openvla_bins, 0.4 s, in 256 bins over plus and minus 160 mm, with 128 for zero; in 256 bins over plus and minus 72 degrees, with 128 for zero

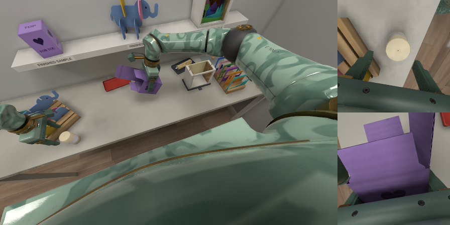R -115 -158 604, -29 52 80, -34 -84 42, 84. L -531 104 531, 0 45 89, 35 84 -42, 78. Camera 628, 0 -45 -89

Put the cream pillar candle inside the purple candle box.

128 128 128 128 128 128 185 137 141 149 128 128 128 156
